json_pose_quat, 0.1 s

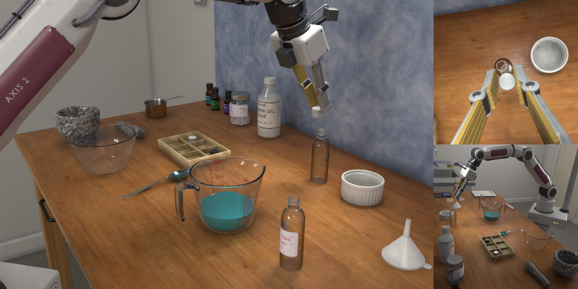R 586 -498 205, 35 -30 -89, -65 -76 0, 23. Camera -398 -525 485, 90 24 -36, 25 -97 -2
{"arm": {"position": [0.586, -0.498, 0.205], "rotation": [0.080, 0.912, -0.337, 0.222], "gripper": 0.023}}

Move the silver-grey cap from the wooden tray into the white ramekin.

{"arm": {"position": [0.569, -0.556, 0.178], "rotation": [0.092, 0.895, -0.376, 0.221], "gripper": 0.019}}
